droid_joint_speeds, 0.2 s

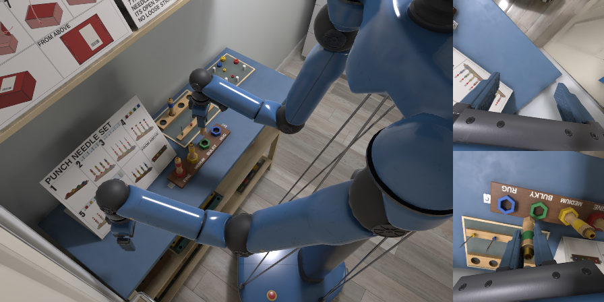R joints 22 1 103 0 -104 -10, 416 -353 133, 0 0 -100, 22 98 0, 21. L joints -12 29 80 0 -108 12, 589 112 216, 0 0 -100, 0 100 0, 94. Torso joints 831. Base. Camera 342 443 1143, -2 -55 -84, -100 -1 3

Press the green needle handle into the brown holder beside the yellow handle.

[-0.27, -0.19, 0.00, 0.00, 0.19, 0.27, 1.00, 0.00, 0.00, 0.00, 0.00, 0.00, 0.00, 0.00, 0.000, 0.000, 0.000, 0.00]
